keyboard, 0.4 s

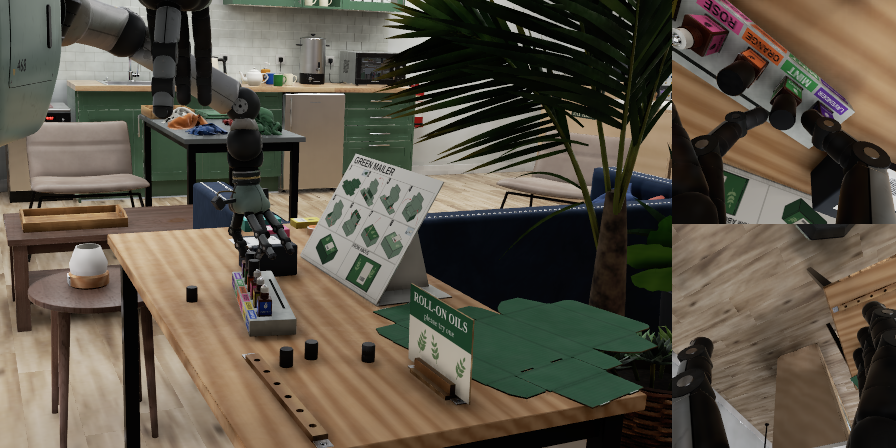R -163 68 855, 0 100 0, -5 0 100, 126, tips 0 -75 145, 23 74 147, 0 74 147, -23 74 147. L -167 464 1726, 7 99 -7, -70 10 70, 29, tips 0 25 145, 23 -99 133, 0 -22 146, -23 -102 129. Base. Camera 566, 1 22 97, 100 -3 0

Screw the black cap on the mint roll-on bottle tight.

L> s2 q50 l1
